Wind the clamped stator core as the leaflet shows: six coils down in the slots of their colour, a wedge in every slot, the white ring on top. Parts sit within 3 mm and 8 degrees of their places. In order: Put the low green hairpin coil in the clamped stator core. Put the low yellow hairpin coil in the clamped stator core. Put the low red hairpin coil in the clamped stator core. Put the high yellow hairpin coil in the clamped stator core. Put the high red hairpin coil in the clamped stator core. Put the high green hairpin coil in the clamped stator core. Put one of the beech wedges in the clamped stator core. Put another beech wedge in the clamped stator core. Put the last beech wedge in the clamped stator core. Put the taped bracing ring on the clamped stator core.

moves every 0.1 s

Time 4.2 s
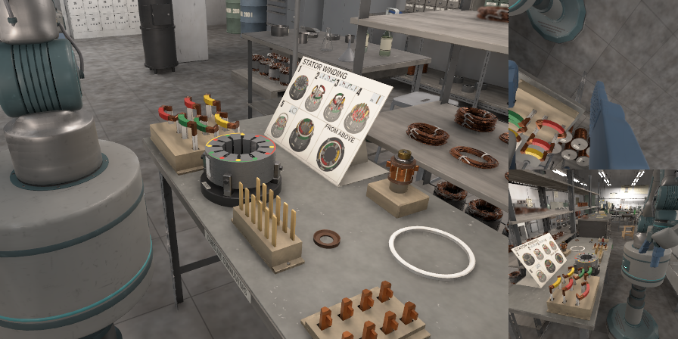C528 R364574531500600500426500567090e394454459

R500499498500500500460
R509501499500496500460
R522504501500491500460
R536507503500485500460
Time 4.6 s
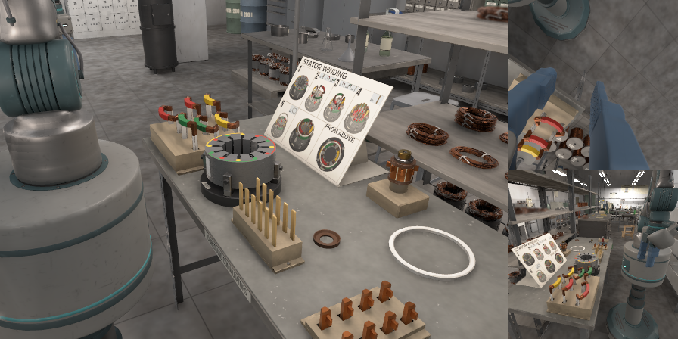C528 R370576532500600500420500560050e395454459

R547510505500480500475
R552512505500478499500
R553512505500478499500
R552512505500478499500
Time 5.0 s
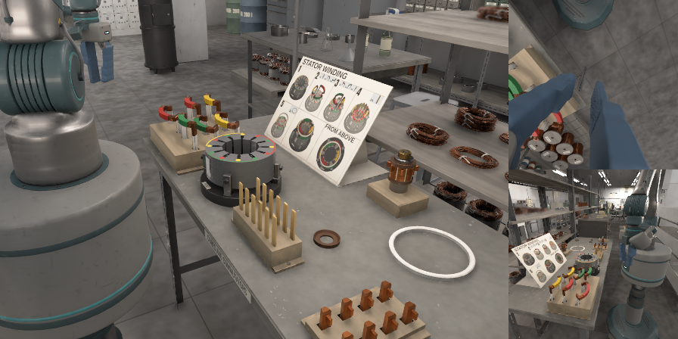C528 R393581534500600500405500531026e402455462

R552512505501478499500
R553513505501477499500
R553513505501477499500
R552513505500478499500
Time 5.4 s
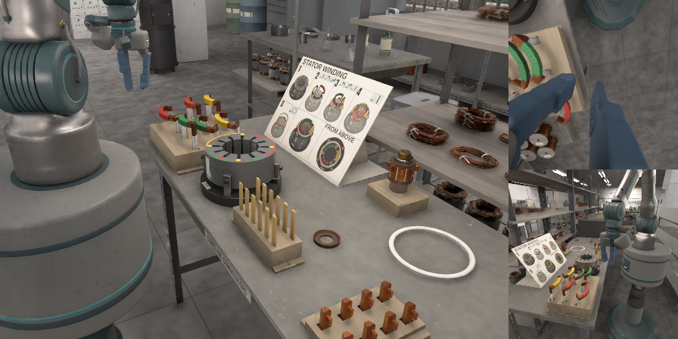C528 R416587537500600500400500497026e410456467

R552514506501478498500
R552514506501478498500
R552515505501478499500
R552516506501478499500
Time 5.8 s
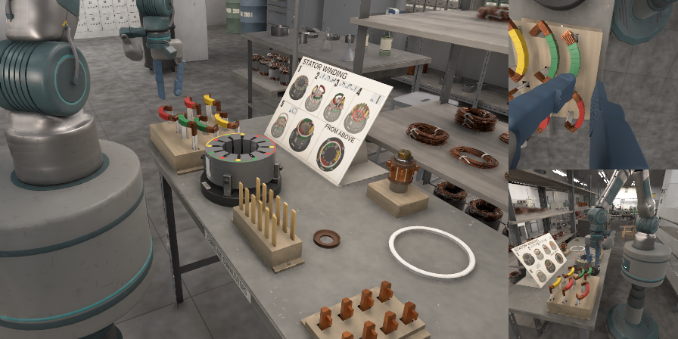C528 R438594539500600501406500465026e420460473

R551517506501478498500
R543518505500482498500
R532517503500487499500
R518512501501492499500
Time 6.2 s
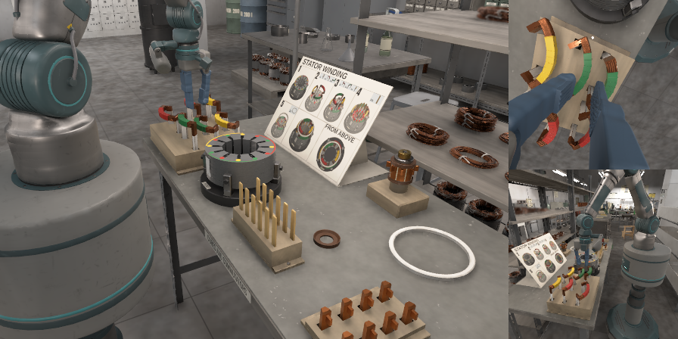C528 R455602541500600501418501443026e430466480

R507504499
R501499499
hold
hold
hold
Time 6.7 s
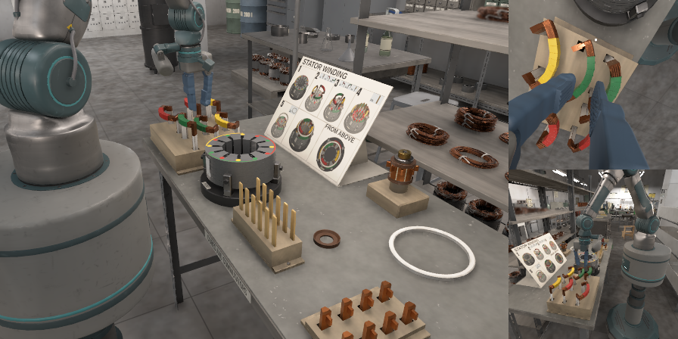C528 R456603541501600502418502442026e431467480

hold
R500498498
R500497498
hold
hold
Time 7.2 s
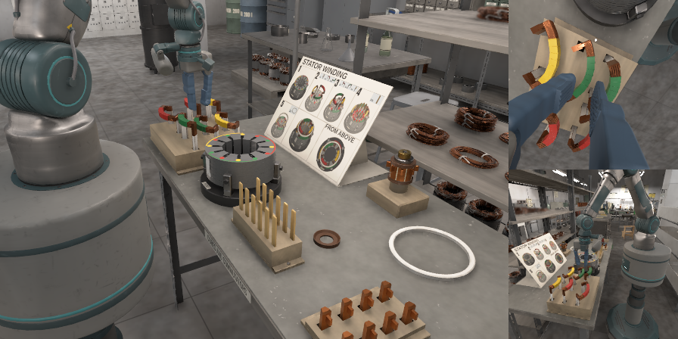C528 R456602541501600502418502442026e431467480

R500501498
R502510497
R504521496499499501500
R503528497
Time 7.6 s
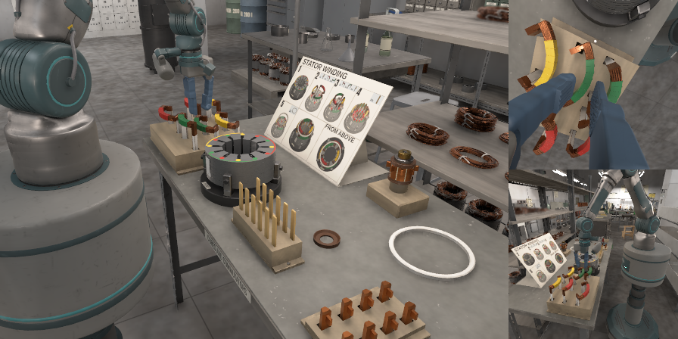C528 R457607540501600502419502442026e433469483

R501530499
R500527499
R500521499
R501510499
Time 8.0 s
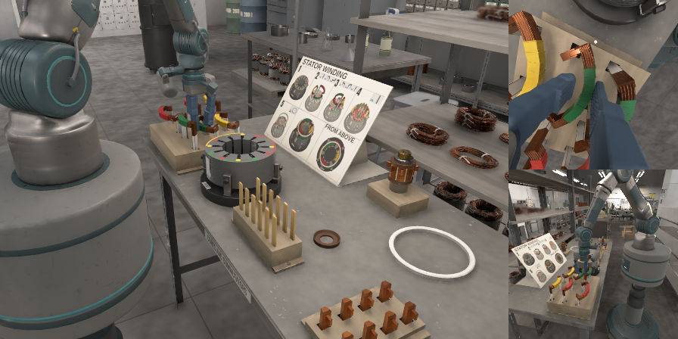C528 R457619540500600501419501441026e436476490

R500502499
hold
hold
R500499499501500500474
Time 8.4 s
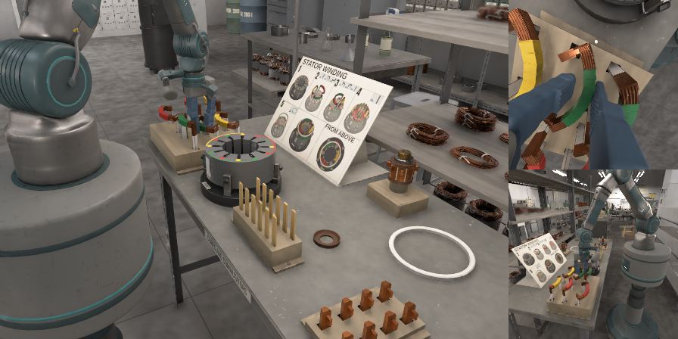C528 R457620540501600501419501441026e436477490

hold
R501498499500500500500
hold
R499498498
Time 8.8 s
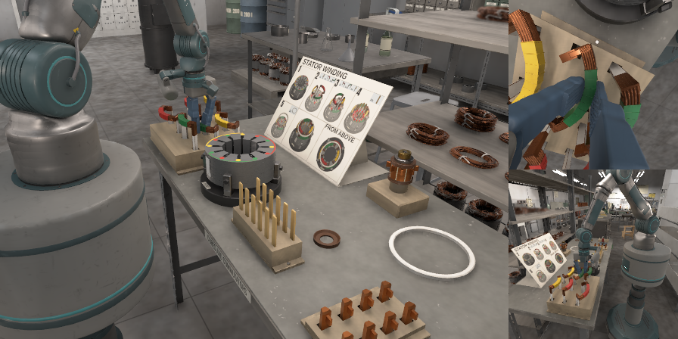C528 R458620541501600502419502442014e436477490

hold
R499497498
R499487498
R499473498
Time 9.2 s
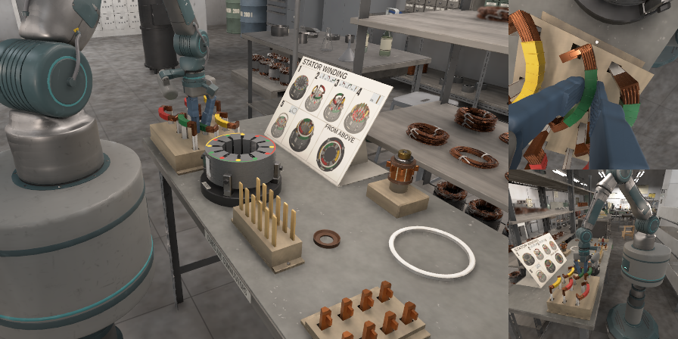C528 R458619541501600501419501442014e436476489

R500459498
R501451496500499500500
R504449490500496500500
R508452483500494500500
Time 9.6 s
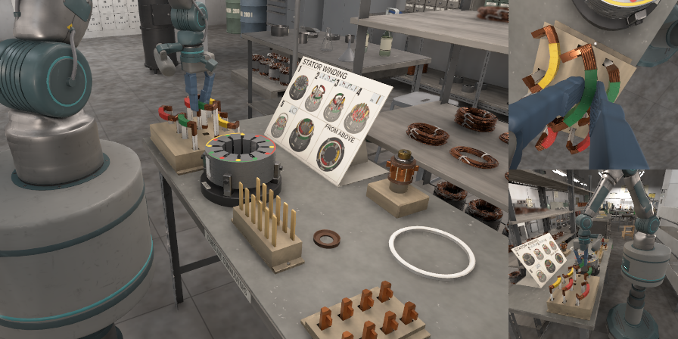C528 R458600539501600502420502440014e432465478

R513459473500491500500
R518467464500488500500
R521476457500485500500
R522484455500484499500
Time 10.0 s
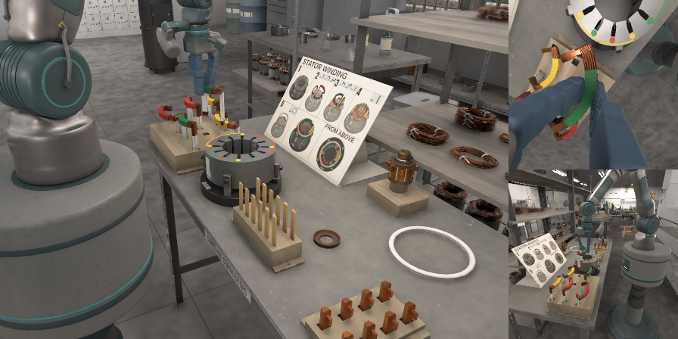C528 R465586524500600502432501426014e430457462

R522490454500484499500
R522494453499484499500
R522497452499484499500
R522498452500483499500
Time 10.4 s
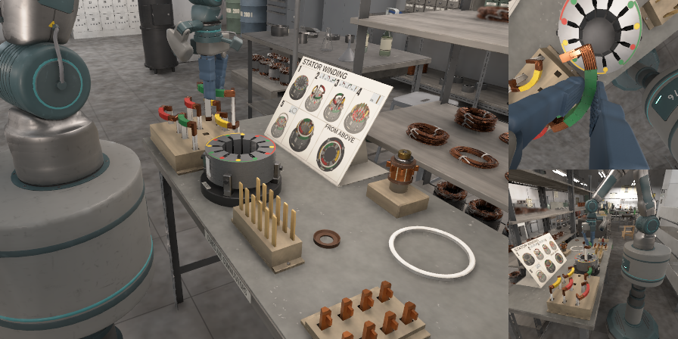C528 R474583504500600502452502412014e430453450

R522500453500483499500
R522502453499484499500
R521505456499485499500
R518509461500487499500
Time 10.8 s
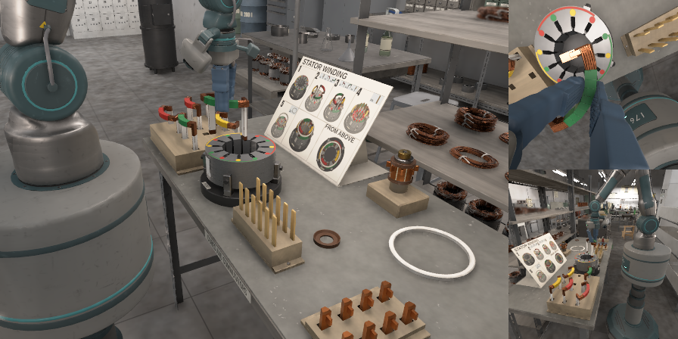C528 R483585484499600502475502403014e432451442

R512512475500491499500
R505514487499495499500
R501509496
hold
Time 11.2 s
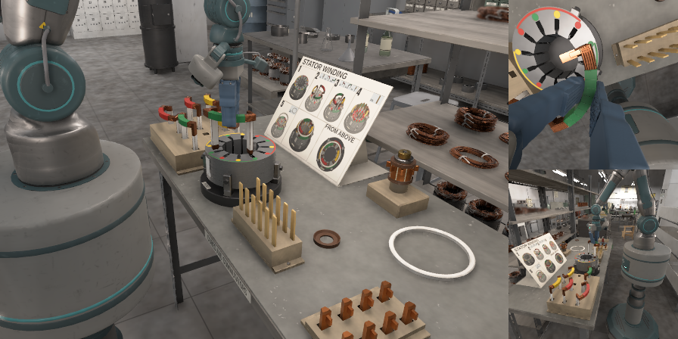C528 R487591477500600501484501401014e436453442

hold
hold
hold
hold
R499498500501500500500
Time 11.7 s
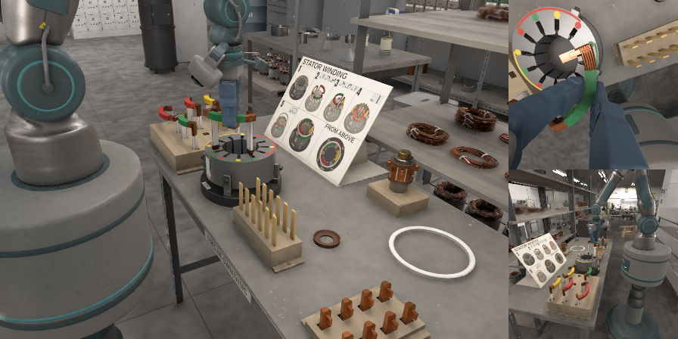C528 R487591477500600501484501401014e436453442

hold
hold
R501499498499500501500
R504501496498500501500
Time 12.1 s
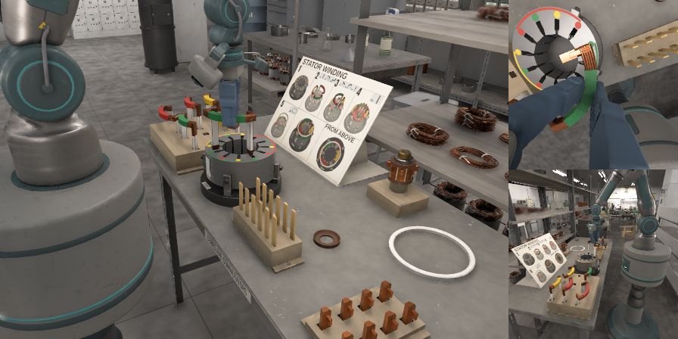C528 R487591477500600501484501401014e436453442

R503503496498500500500
R500504498
hold
hold
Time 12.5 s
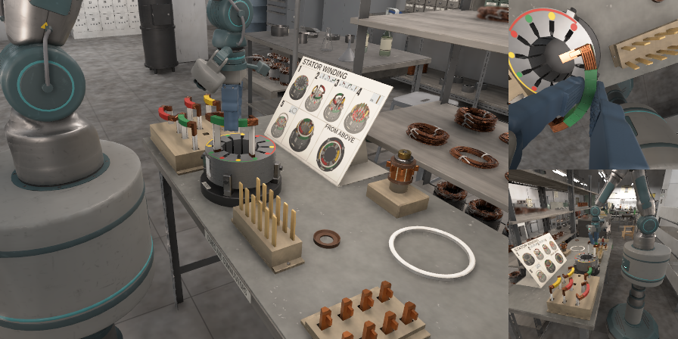C528 R488593476500600499484499401014e438454444

hold
R499508499
R499519500
R499526500
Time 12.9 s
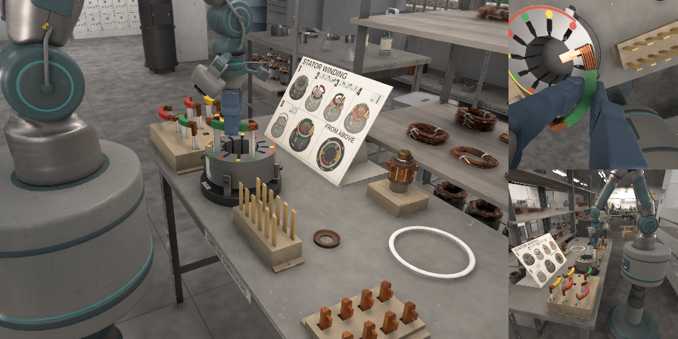C528 R488597476500600499484499401014e442455446

R498527500
R498526499
R498523499
R498518499
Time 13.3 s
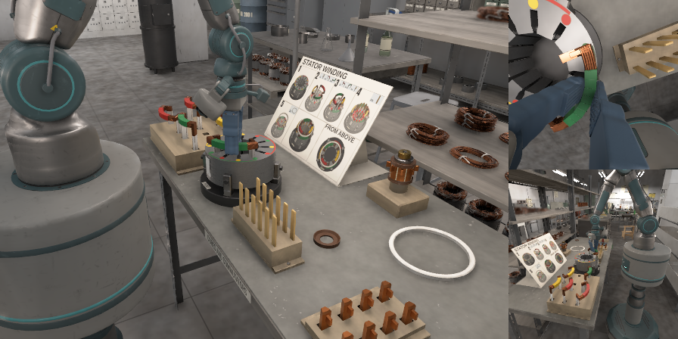C528 R488609476499600499484499401014e451461452

R498512500
R499505500
hold
hold
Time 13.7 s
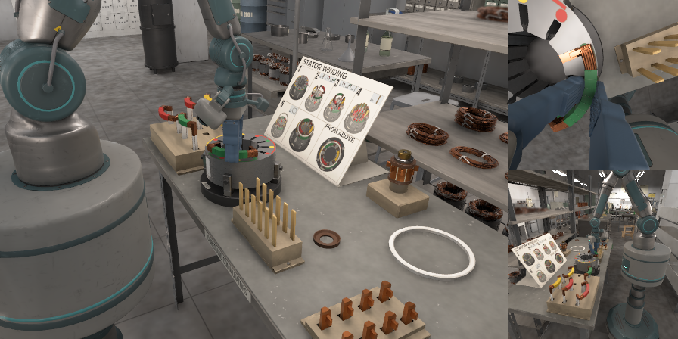C528 R488613476499600499484499401014e454463454

hold
R498498498500500500514
R498497497500500500512
R498489497
R499479499
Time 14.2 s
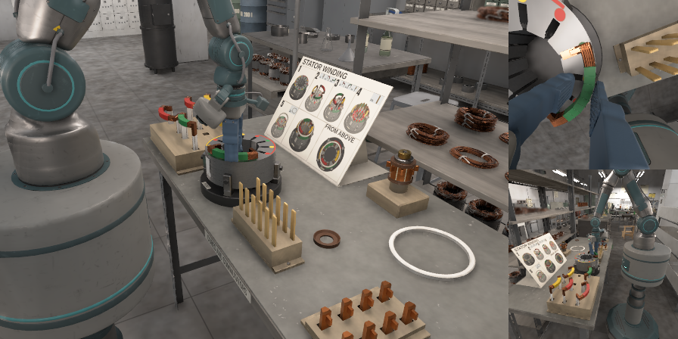C528 R488612475499600499484499401026e452462452

R499468501
R498461505500502500500
R496464517500505500500
R493474531500508500500
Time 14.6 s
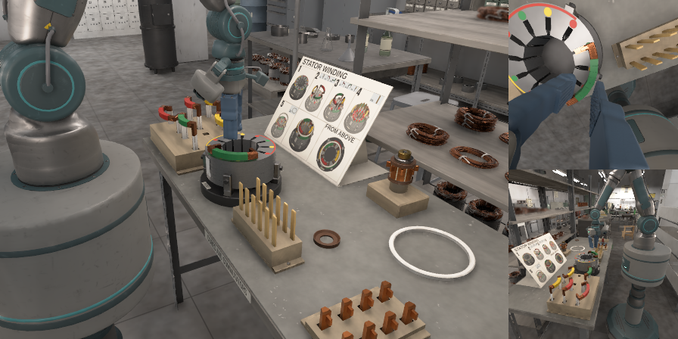C528 R487597478500600500480500402026e441455447

R491488544500511500500
R489499552500513500500
R489506554501514500500
R488510553502515500500
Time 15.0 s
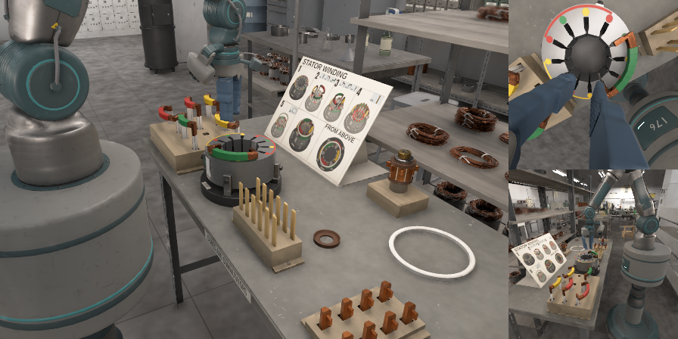C528 R483595500500600499463499407026e440458456

R488513552502515500500
R488514552502514500500
R489516553502514500500
R489518552502514500500
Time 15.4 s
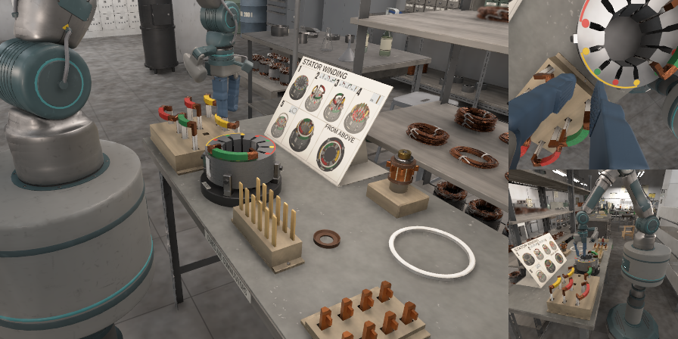C528 R479601523500600500443500418026e442465471

R489520551502513500500
R490521548502513500500
R492523537501510500500
R495525523501506500500
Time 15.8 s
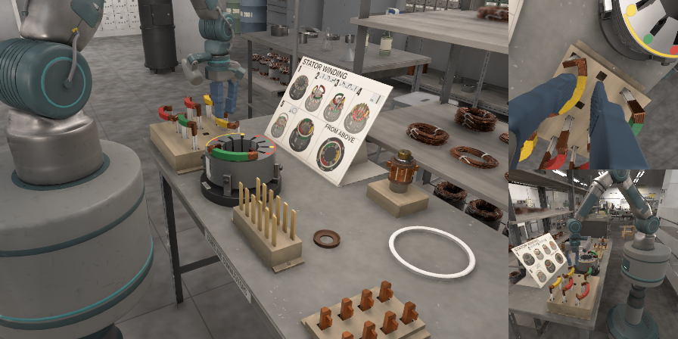C528 R475611543501600500429501429026e443476486

R499525511502503500500
R501523503
R501514500
hold
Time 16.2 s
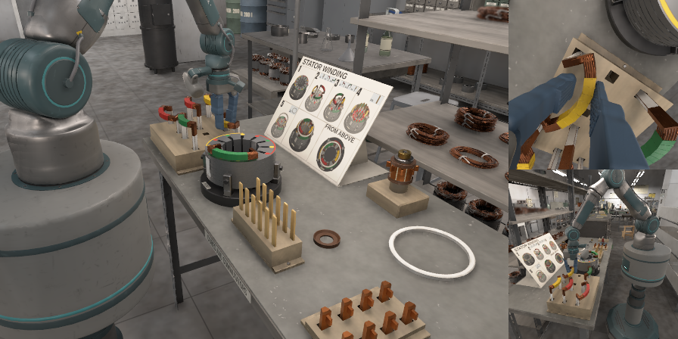C528 R475620546501600501427501431026e445482491

hold
hold
hold
R500498498
hold
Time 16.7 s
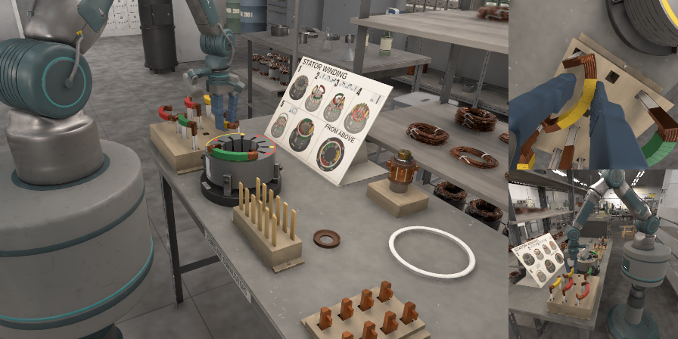C528 R475620546501600502428502431026e445482491

hold
hold
R501499499500500500474
hold
hold
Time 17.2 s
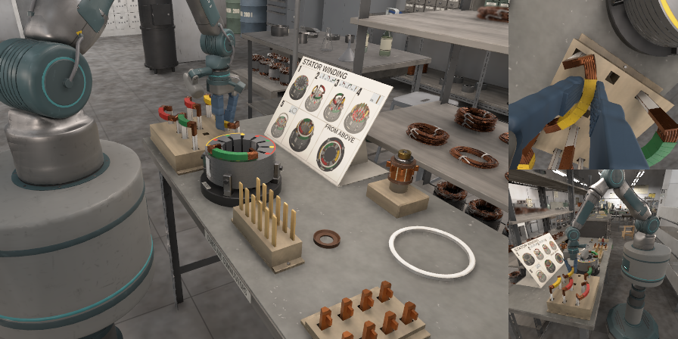C528 R475620546501600502428502431015e445482491

hold
R499492498
R499481498
R500466499
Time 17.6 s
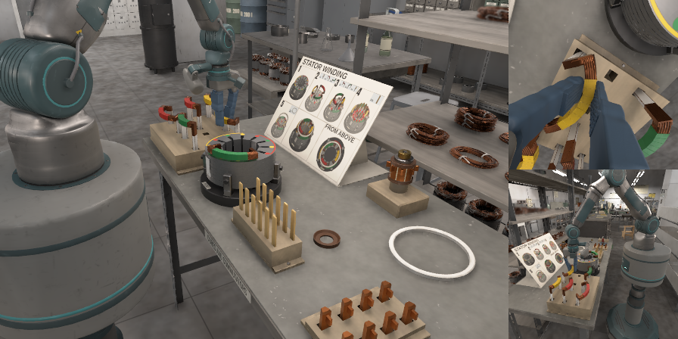C528 R475615546501600502427501431015e445480490

R500455499
R500449496500504499500
R499450490500510500500
R498457482500518500500
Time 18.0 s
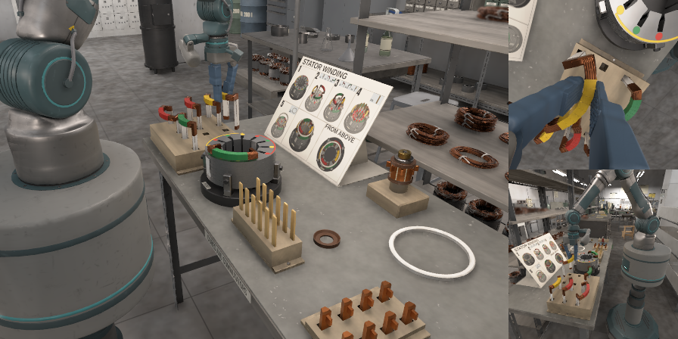C528 R474595543501600501421502439015e439470480

R498465472500529501500
R497473464500537501500
R497481461500540501500
R496488461499540501500
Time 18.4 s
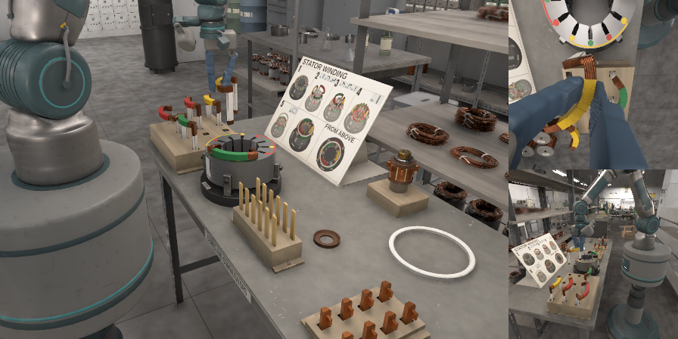C528 R473585528500600501400500490015e435460467

R496492462499541501500
R496496464500539501500
R496500466500535500500
R497506474500527500500
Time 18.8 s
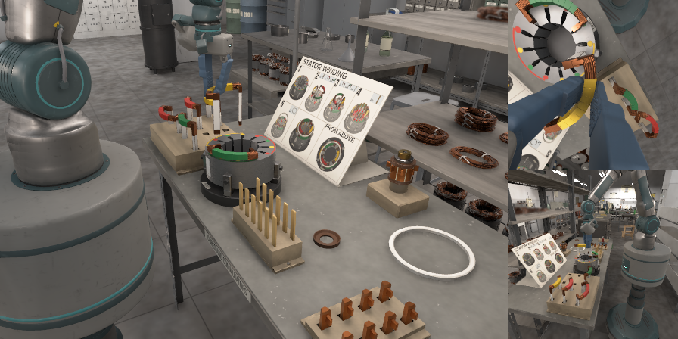C528 R471585514499600501411498545015e432455457

R498511485500515500500
R499511494500506500500
hold
R499499499
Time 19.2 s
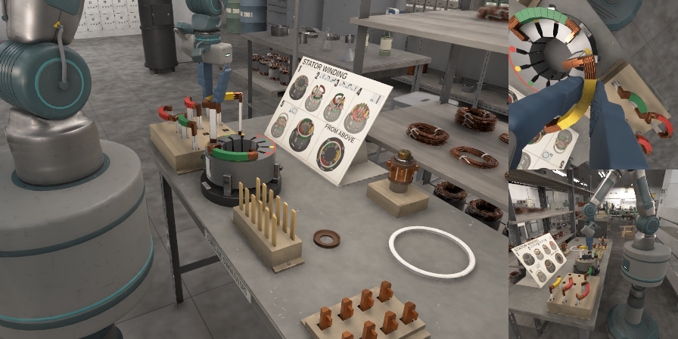C528 R471589512498600502415498553015e433456457

hold
hold
R500498499
R500498499500500499500
R502500498500500498500
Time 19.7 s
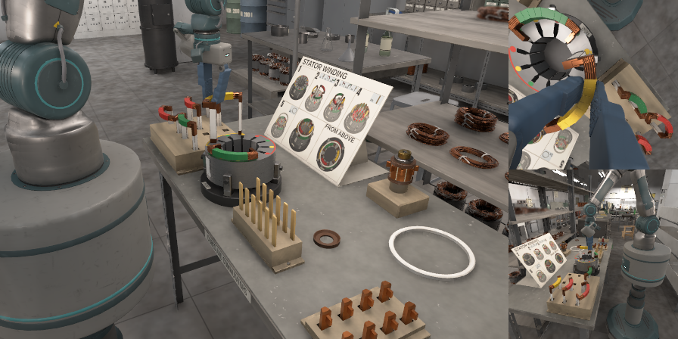C528 R471589511499600502415498553015e433456457

R503503498500500497500
R503504498
R501503499
R500502499
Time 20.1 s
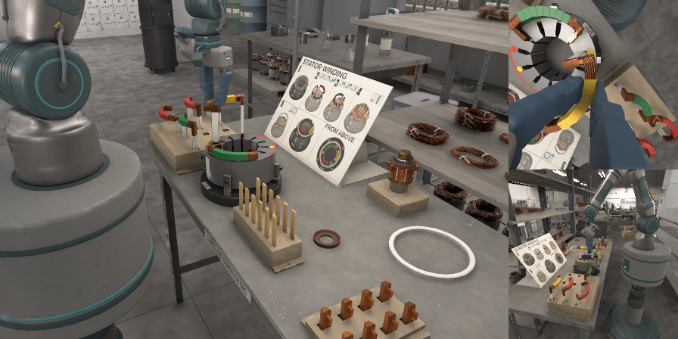C528 R472591511501600501415500553015e434456458

R499503499
hold
R500499499
hold
hold
